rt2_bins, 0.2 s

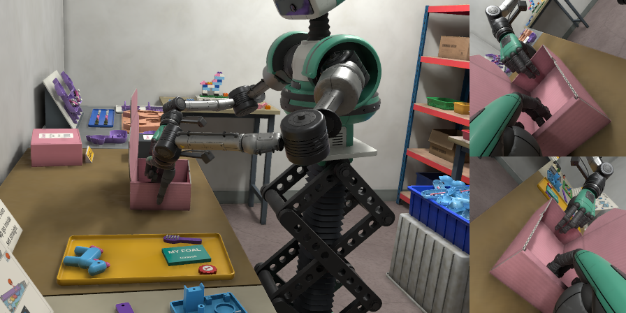R 473 -109 46, 22 12 -97, 8 99 14, 52, tips 15 12 124, 24 79 125, 7 80 126, -10 40 68, -21 39 59. L 489 129 46, 18 -16 -97, 7 99 -15, 52, tips 15 -12 124, 24 -79 125, 6 -80 125, -10 -41 64, -21 -38 58. Base. Camera 546 1434 495, -18 -95 -25, -98 17 6

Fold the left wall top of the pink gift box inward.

0 128 128 131 128 128 128 122 128 128 128 128 128 128 128 128 128 128 128 128 128 128 128 128 128 131 128 128 128 123 128 128 128 128 128 128 128 129 128 127 129 129 128 128 129 128 128 128
